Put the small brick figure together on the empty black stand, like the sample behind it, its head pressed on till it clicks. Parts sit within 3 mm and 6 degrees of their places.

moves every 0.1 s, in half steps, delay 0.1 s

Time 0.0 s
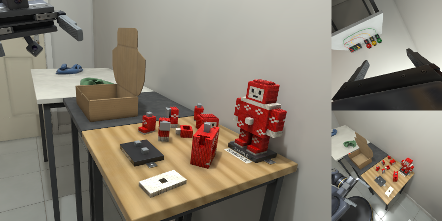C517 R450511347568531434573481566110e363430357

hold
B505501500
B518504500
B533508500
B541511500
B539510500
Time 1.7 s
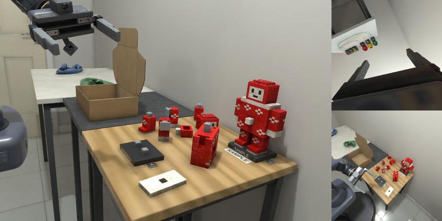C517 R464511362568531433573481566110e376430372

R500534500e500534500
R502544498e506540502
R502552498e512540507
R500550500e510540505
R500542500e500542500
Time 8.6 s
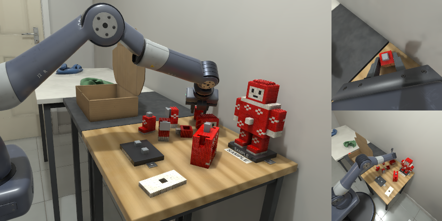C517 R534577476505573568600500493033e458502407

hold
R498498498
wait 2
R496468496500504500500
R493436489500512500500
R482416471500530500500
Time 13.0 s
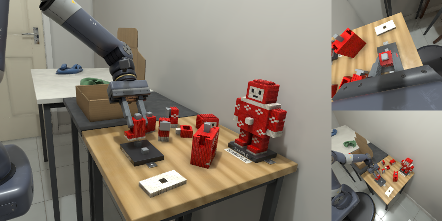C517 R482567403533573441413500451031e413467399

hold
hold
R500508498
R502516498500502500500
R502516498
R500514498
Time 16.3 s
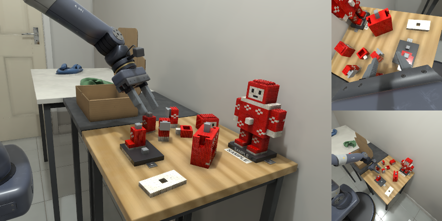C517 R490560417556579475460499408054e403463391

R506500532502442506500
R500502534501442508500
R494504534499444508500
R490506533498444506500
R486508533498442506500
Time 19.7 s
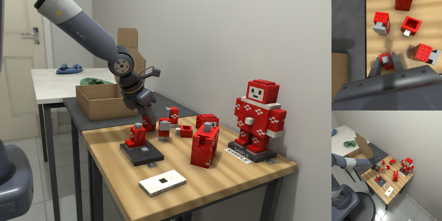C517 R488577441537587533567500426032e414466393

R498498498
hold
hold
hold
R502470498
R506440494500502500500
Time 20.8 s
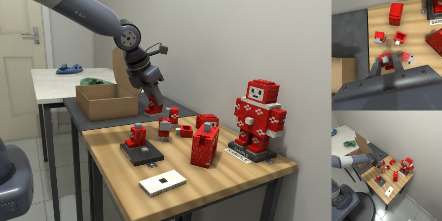C517 R493559437537587532565500424031e405463386

R505490396500514500500
R497502396500514500500
R493510395498514500500
R484528405498514500500
R475544418498512500500
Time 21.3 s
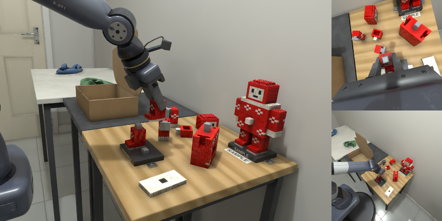C517 R496554411541587529556501417031e399462380

R470552442498508500500
R470548464500506500500
R481530485
R492512495
R498504500
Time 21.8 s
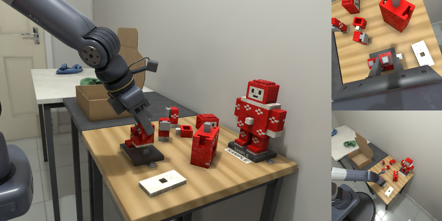C517 R489566394543587525549500413031e398461379

R500502500
hold
hold
hold
R502508502
R504516502
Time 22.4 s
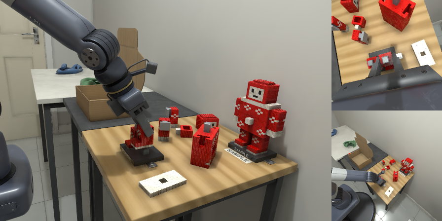C517 R488567394543587525549500413031e398461379

R502518502
R500516500
R500516500
R500520500
R500516500
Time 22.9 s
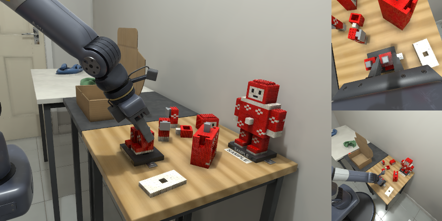C517 R489571395543587525549500413031e402462379

R500508500
hold
R500504500
hold
hold
R502504500500500500510
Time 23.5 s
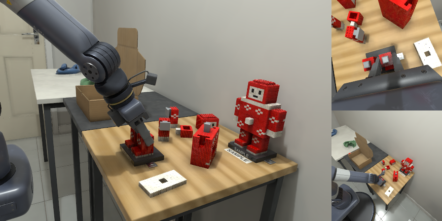C517 R489573395543587525549500413031e404462379

R502504500500500500508
R500502500
hold
hold
hold
R492476495
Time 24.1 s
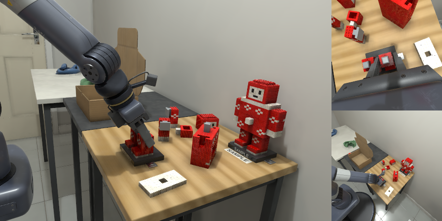C517 R489574395543587525549500413039e404462379

R489452491
R503440488500490496500
R527440488502480494500
R557460490505470492500
R581478493507462490531
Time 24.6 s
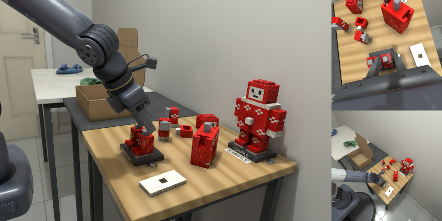C517 R489564393544586527553500415039e397461378

R590492496509458491500
R588496496511458491500
R585498494511460491500
R583498494511460493500
R568498497508466495500
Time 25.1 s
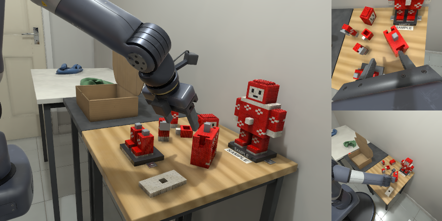C517 R511559391536579549580500440067e422468373

R550498497506476494500
R528496498504488496500
R512498499502496498500
hold
hold
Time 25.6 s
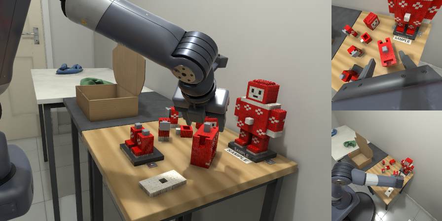C517 R525559390526575561592500460070e436475369

R500498500500500500500
hold
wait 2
R503518514500498500500
R508538527
R510546531
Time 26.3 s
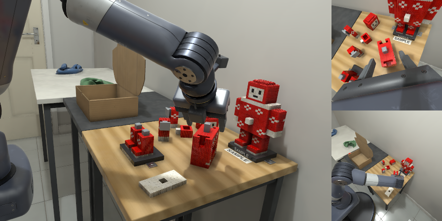C517 R526560391526574561592500461070e437476369

R508542527502500500500
R506536522
R507532519
R503518510
R502506504
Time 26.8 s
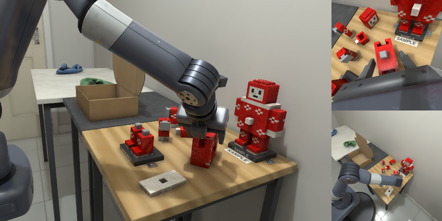C517 R528571398525574562592501461070e443480371

hold
R498498500500500500460
R498498500500500500460
R498498500500500500460
R498498500500500500460
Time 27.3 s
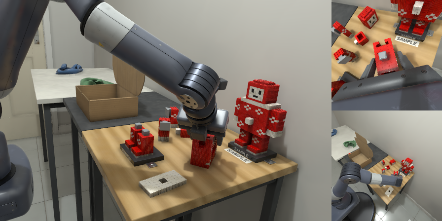C517 R529572399526574562592501461062e444481371

R498498500500500500460
R500498500500500500490
R500498500500500500490
R498498500500500500490
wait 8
R498496500
hold
hold
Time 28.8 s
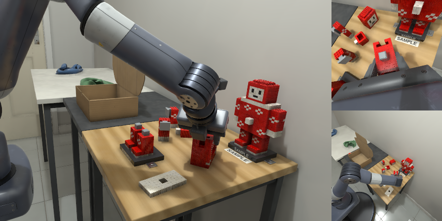C517 R529572399525574562592501461048e444481371

hold
R496468500500504500500
R494438500500510500500
R482418501500528498500
R472412502500548500500
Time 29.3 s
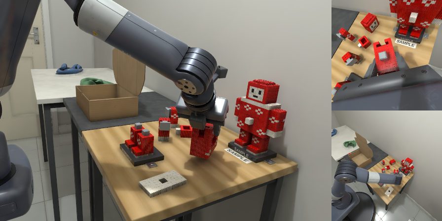C517 R528566399528574561591501458048e440478372

R466408502500556500500
R464414500500558500500
R464426500500560500500
R464440500502560500500
R468460498502554500500
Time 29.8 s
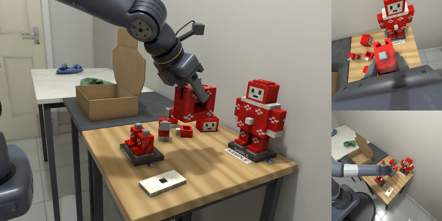C517 R520543399554575539558500419048e411464378

R470474498502550500500
R472486498502546500500
R472490498500544500500
R472496498500542500500
R470498498502544500500
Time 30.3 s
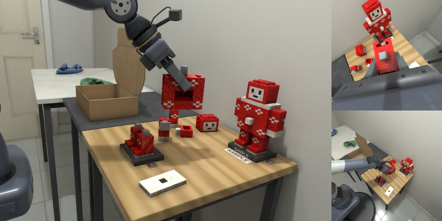C517 R511537399566574508512500401048e395461380

R468500496502546500500
R466502496502550500500
R462508495502556500500
R458514495500560500500
R456522497500562500500
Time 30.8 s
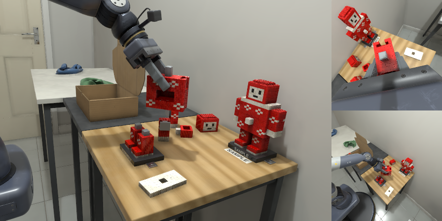C517 R501538398563575477466500406048e392461380

R454528499502562500500
R454534499502560500500
R454536499500558500500
R460532499500550500500
R468524500502538500500
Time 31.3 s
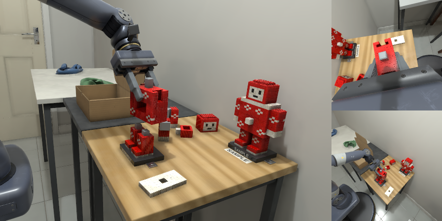C517 R489546398541574447421500439048e401462387

R482512501502522500500
R492504499
R498500500500502500500
R498500498500502500500
hold
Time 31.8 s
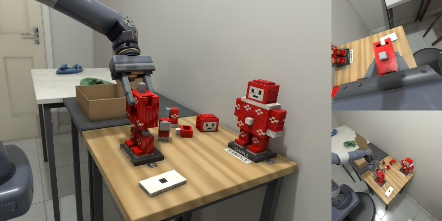C517 R485549398533574442413500451048e405463390

hold
hold
R500498500
hold
R500500500
hold
hold
R500498498
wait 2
R504506498498500502500
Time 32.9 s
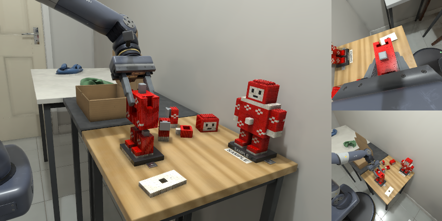C517 R485549398533574442413500451048e405463391

R506514496498500504500
R504516496
R500514498
R500516500
R500520500
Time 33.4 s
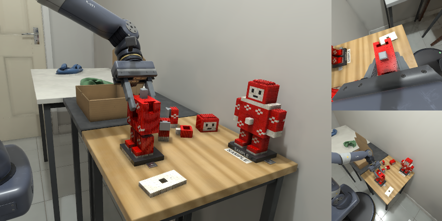C517 R486552397532574441413498451048e408464392

R500516498
R500506498
R500502498
R500504498
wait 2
R500504498500500500512
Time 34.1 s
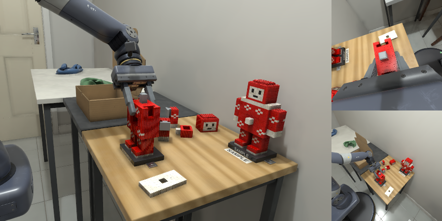C517 R486555397532574441413498451048e409465393

hold
hold
hold
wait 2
R493472512
R484446527
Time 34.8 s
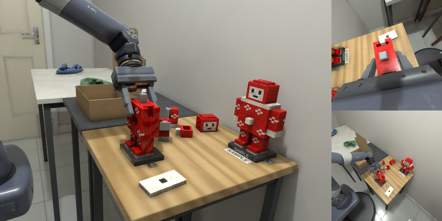C517 R486556397532574441413498451060e409465393

R477438547504490502500
R476446562508478505500
R495472576511464509500
R519500581515450513494
R539520579517444517500
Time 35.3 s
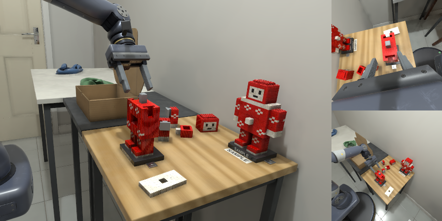C517 R482543409537577448419498441060e401463390

R547530573515442517500
R551534572513442519500
R551534572511442521500
R549534570509442521500
R547532569509442521500
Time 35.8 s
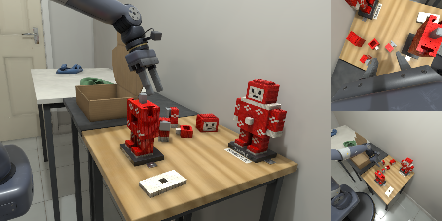C517 R494551432540590483465498406054e408465395

R545532569504444522500
R544532567502444522500
R534528554501452518500
R525518538499464514500
R515508521499478508500
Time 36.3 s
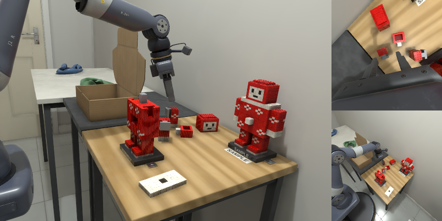C517 R506559450524597503515499401054e425473404

R505504508
R500500500500498500500
hold
R500498498
hold
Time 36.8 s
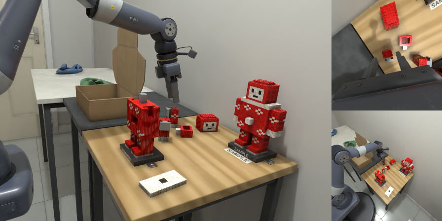C517 R508561454520598505525500403054e429476406

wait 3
R498498498
hold
R498498498
hold
hold
R502518498
R504538498
R506546498500502500500
R506542498
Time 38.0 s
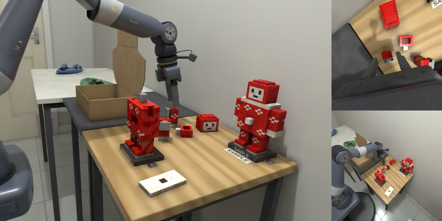C517 R508565454520598505525500403054e430477407

R506538500
R504534500
R502518500
hold
R500498498
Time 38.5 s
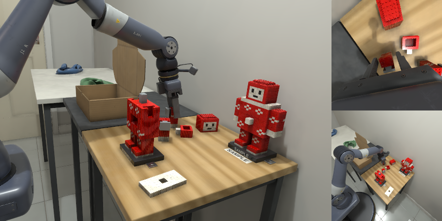C517 R510575454520598505524500403054e434480409

R500500498500500500460
R498500498500500500460
R498498500500500500460
R498496500502500500460
R500498498502500500465
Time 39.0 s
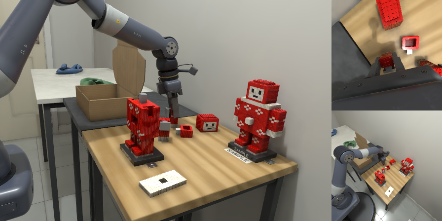C517 R510575454520598505524500403032e434480409

R500498498500500500500
hold
hold
hold
R501470492500502500500
R505442484500506500500
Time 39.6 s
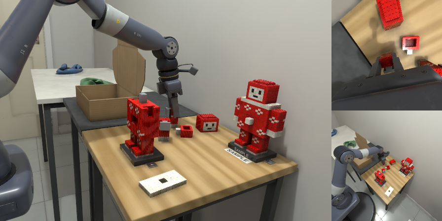C517 R510575454520598505524500403031e434480409

R513426461500516500500
R522428437500526500500
R527430424500534500500
R526434420500538500500
R520442413500542500500
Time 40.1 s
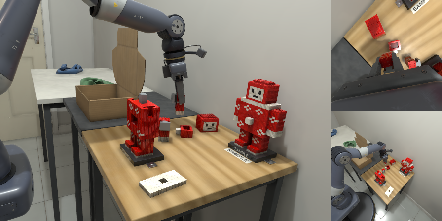C517 R514557442521598501506500400031e431475402

R512452405500544500500
R501466400500548500500
R489476393500552500500
R481488394500554500500
R477496394500556500500
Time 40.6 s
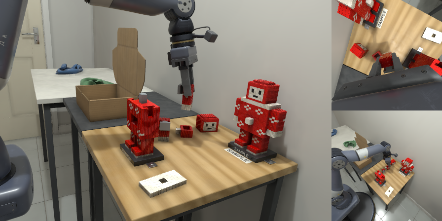C517 R517546416519598493463501407031e427471393

R471500396498554500500
R461500399498554500500
R444498412500550500500
R429498431500542502500
R427498453500532502500
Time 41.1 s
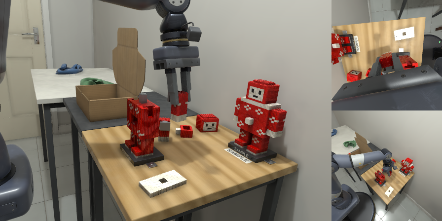C517 R507546389514598484423501437031e418466384

R439500476500520500500
R461500489
R484498497
R496498500
R498500500
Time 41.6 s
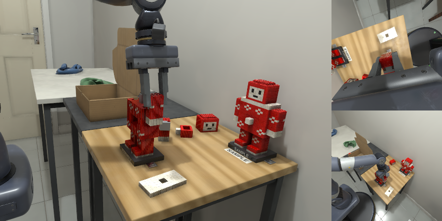C517 R494545382511598482413500450031e407463381

R498500500500502500500
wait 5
R500500500
hold
hold
R500498500
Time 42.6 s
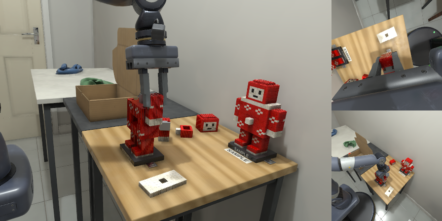C517 R494545382510598482413500451031e407463381

hold
R500502506
R497508514500498502500
R497512516
R497514508500500502500
R498516500
R498520498
